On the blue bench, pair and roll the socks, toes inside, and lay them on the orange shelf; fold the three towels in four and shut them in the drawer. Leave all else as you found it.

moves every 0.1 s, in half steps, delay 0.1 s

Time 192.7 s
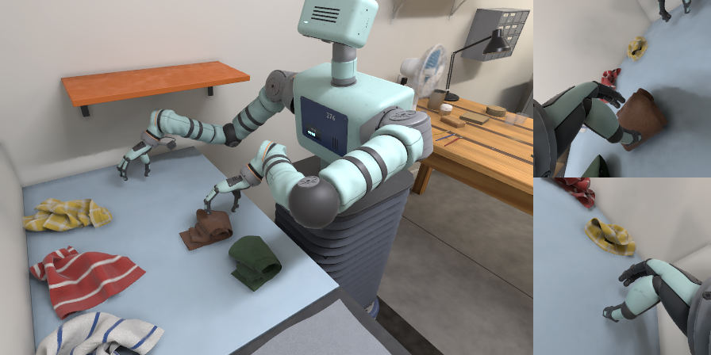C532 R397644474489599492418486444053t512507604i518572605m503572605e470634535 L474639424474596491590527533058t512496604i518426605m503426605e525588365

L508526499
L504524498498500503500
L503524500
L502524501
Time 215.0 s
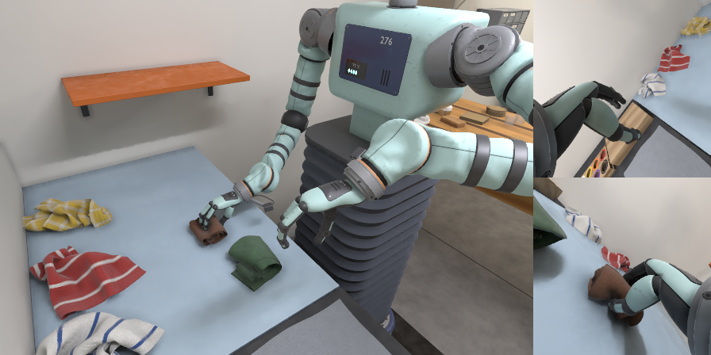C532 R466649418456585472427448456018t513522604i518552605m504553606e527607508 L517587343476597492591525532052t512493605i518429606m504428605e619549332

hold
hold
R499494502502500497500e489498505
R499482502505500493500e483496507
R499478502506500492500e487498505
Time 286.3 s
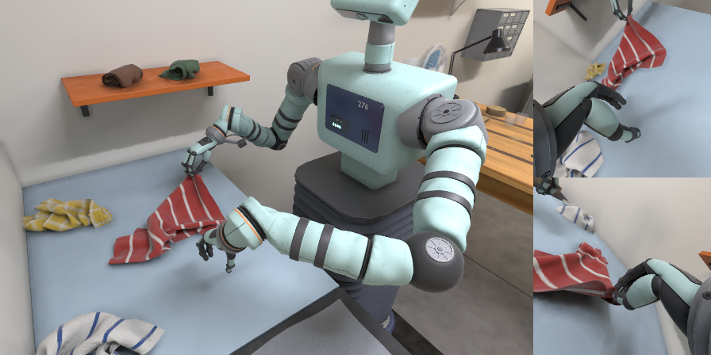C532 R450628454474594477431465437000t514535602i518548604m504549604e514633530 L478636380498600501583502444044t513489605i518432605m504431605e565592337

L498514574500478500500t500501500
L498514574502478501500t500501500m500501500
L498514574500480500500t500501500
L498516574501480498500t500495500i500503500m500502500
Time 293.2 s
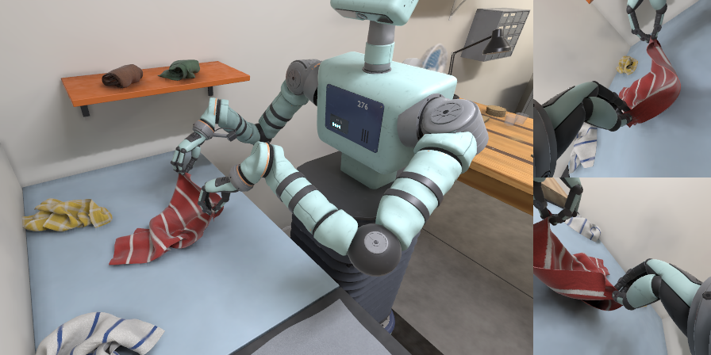C532 R444620445480595476439469427000t514535602i518548604m504549604e497628525 L470622406480598501598520497000t513465603i518453605m503455604e552602352

L502494497499498502500
hold
hold
hold
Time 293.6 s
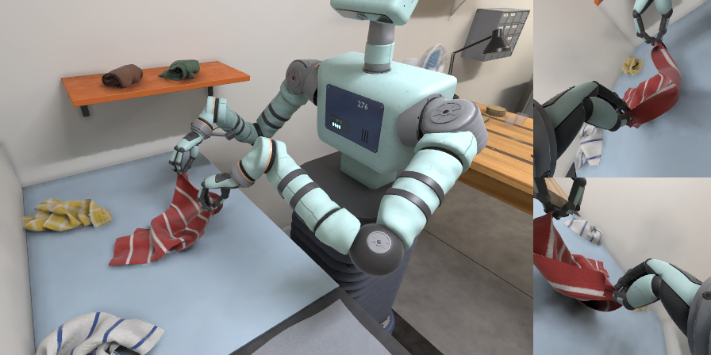C532 R444620444480595476439468427000t514535602i518548604m504549604e496628525 L470622406479598500598521498000t513465603i518453605m503455604e552602352

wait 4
R497484486 L499482484501500503500
R492466473500498500500 L494462469e501470477
R491458467499498502500 L493458464501498503500e501466474
R491458467 L493456464
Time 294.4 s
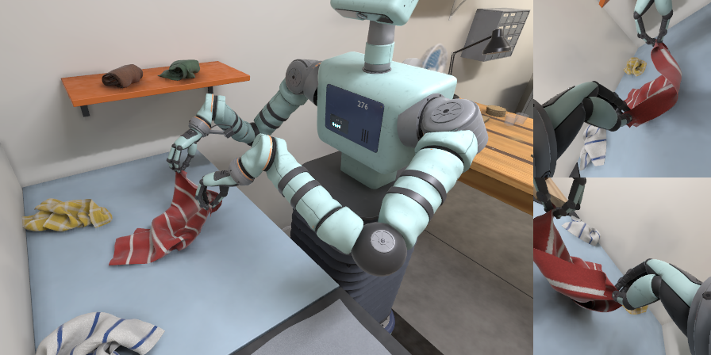C532 R443615440480595476440468426000t514535602i518548604m504549604e490625520 L469616402478598500597522498000t513465603i518453605m503455604e552597348

R492458470497498501500 L495456465499498504500
R493458471 L495456465499498504500
R493458468499498502500e464478461 L495458465499498504500
R493458468498498503500 L495456465499498504500
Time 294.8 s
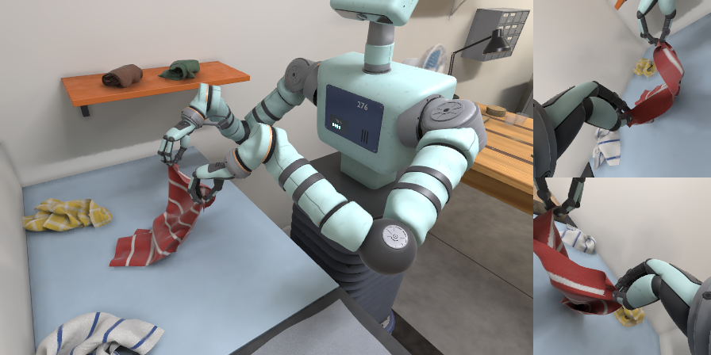C532 R440606433480594474441467426000t514535602i518548604m504549604e481621512 L467606394475597500597525499000t513465603i518453605m503455604e553591344

R493458468 L495456465501498503500
R492458470499498502500 L495456465499498504500
R492456470499498502500 L495454465499498504500
R494450467497498501500 L496452463499498504500
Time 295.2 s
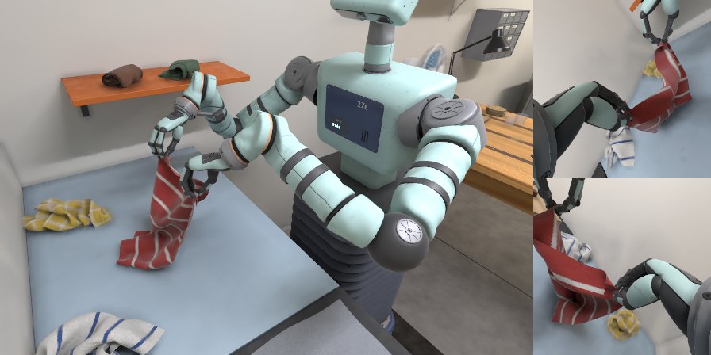C532 R438596426479594473443466426000t514535602i518548604m504549604e473614504 L466596386472596499596528501000t513465603i518453605m503455604e554585340

R494448467497498501500 L498450464501500506500
R495448468499498502500e473464457 L498450464501500506500
R495450468498498503500 L498448464499500504500
R495450468 L496448463499500504500
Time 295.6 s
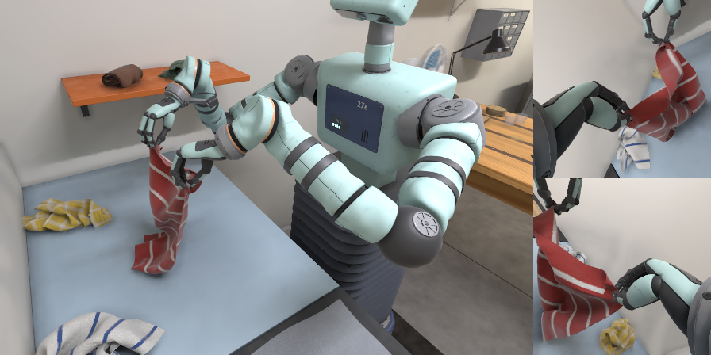C532 R436584418479594472444465425000t514535602i518548604m504549604e467606495 L464584377469595500595531501000t513465603i518453605m503455604e556578337

R494450469 L498450464499500504500
R493448468499498502500 L496450463499500504500
R494448467 L496450463499500504500
R495450468497498501500 L498448464500500507500
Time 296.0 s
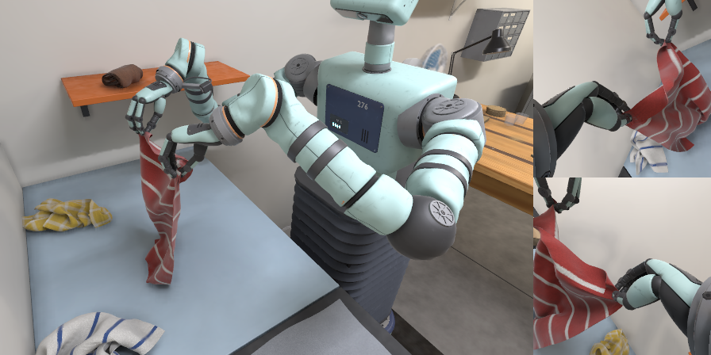C532 R434573411478593471445464425000t514535602i518548604m504549604e462596487 L463573369466594500594534501000t513465603i518453605m503455604e557572335

R494448469 L497450466
R496452471498498503500e492462458 L497452469499500504500
R498472482 L499472480
hold
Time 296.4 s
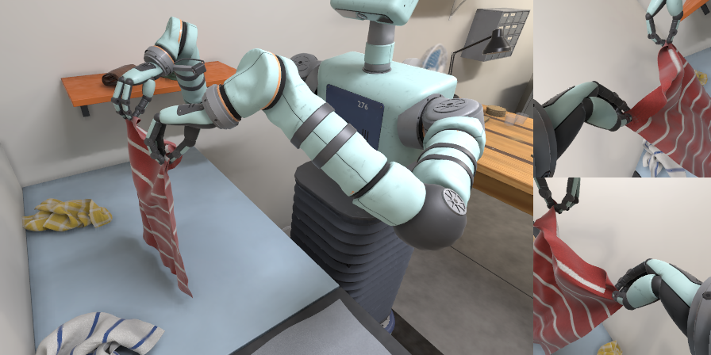C532 R433562404478593470446463424000t514535602i518548604m504549604e460588480 L462562362463593500593537501000t513465603i518453605m503455604e557568335

L502500501
hold
hold
hold
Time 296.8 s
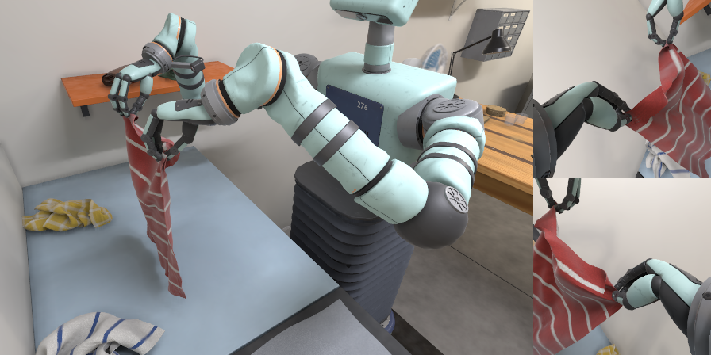C532 R433562404478593469446462424000t514535602i518548604m504549604e460588480 L462561361463593499593537501000t513465603i518453605m503455604e557568335

hold
hold
hold
hold
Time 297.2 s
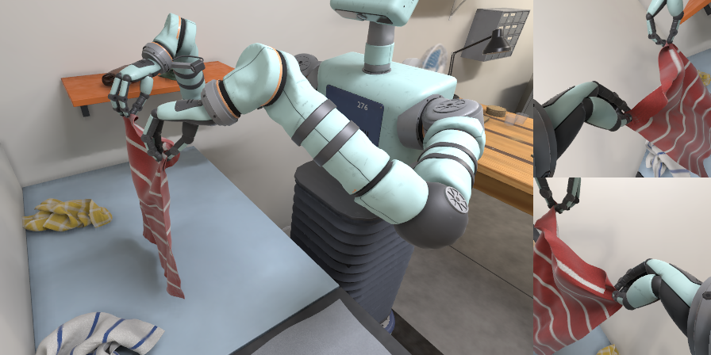C532 R433562404478593469446462425000t514535602i518548604m504549604e460588480 L462562361463593499593537501000t513465603i518453605m503455604e557568335

hold
hold
hold
hold
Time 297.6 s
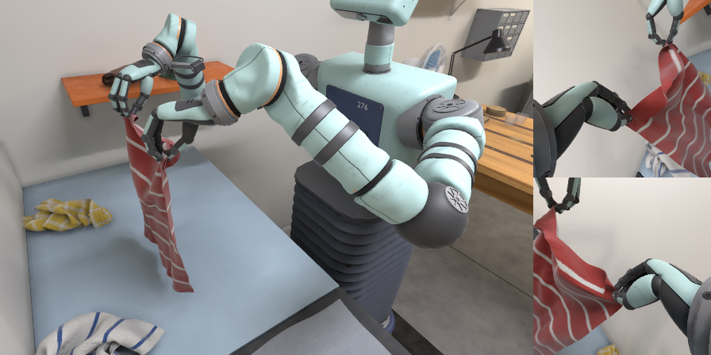C532 R433562404478593469446462425000t514535602i518548604m504549604e460588480 L462562361463593499593537501000t513465603i518453605m503455604e557568335

hold
hold
hold
hold
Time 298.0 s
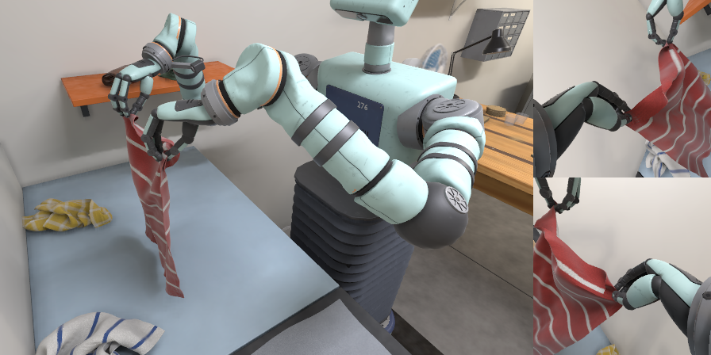C532 R433562404478593469446462425000t514535602i518548604m504549604e460588480 L462562361463593499593537501000t513465603i518453605m503455604e557568335

hold
hold
hold
hold
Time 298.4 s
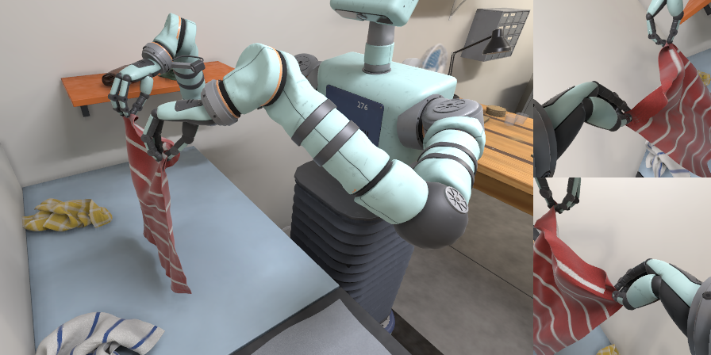C532 R433562404478593469446462425000t514535602i518548604m504549604e460588480 L462562361463593499593537501000t513465603i518453605m503455604e557568335

hold
hold
hold
hold
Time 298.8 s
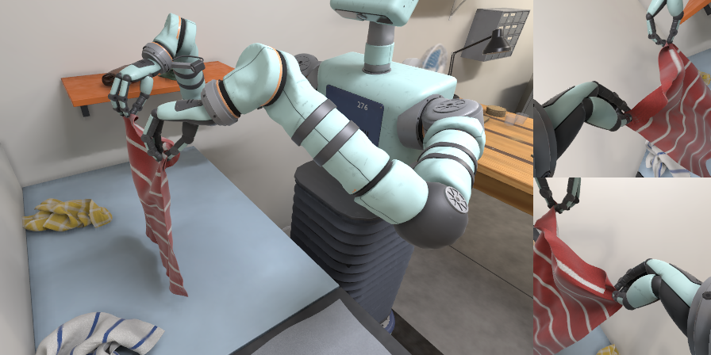C532 R433562404478593469446462425000t514535602i518548604m504549604e460588480 L462562361463593499593537501000t513465603i518453605m503455604e557568335

hold
hold
hold
hold
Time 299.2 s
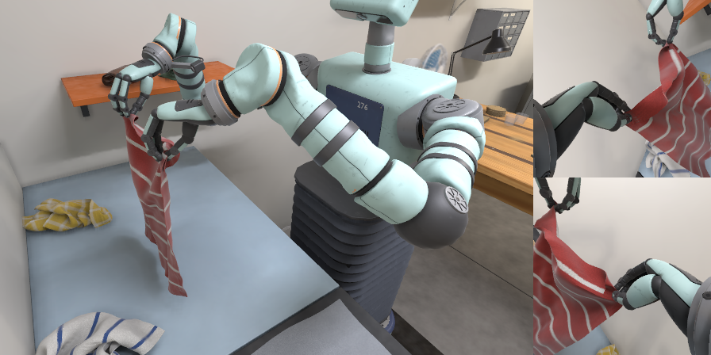C532 R433562404478593469446462425000t514535602i518548604m504549604e460588480 L462562361463593499593537501000t513465603i518453605m503455604e557568335

hold
hold
B499500500
B490502500
B475504500
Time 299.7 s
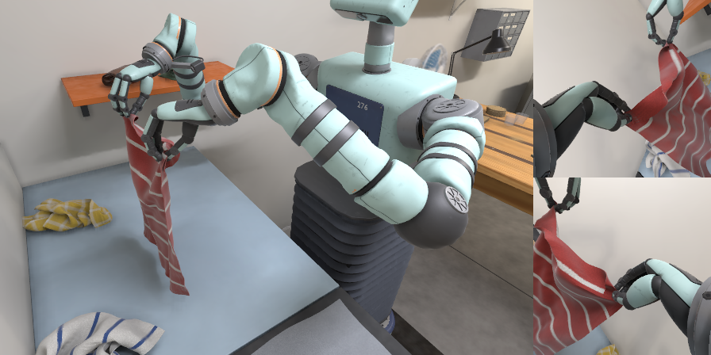C532 R433562404478593469446462424000t514535602i518548604m504549604e462588481 L462562361463593499593537501000t513465603i518453605m503455604e559568335

B461506500
B453507500
R513494506 B450508500
B454507500
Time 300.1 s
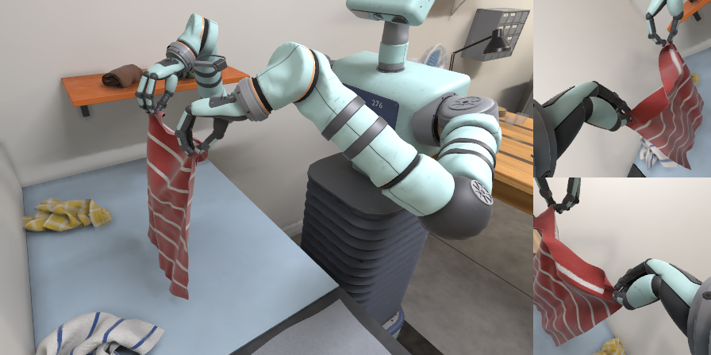C532 R450561412477592469447462425000t514535602i518548604m504549604e480588489 L479561370462593499593538501000t513465603i518453605m503455604e577568344

B465506500
B480503500
hold
hold
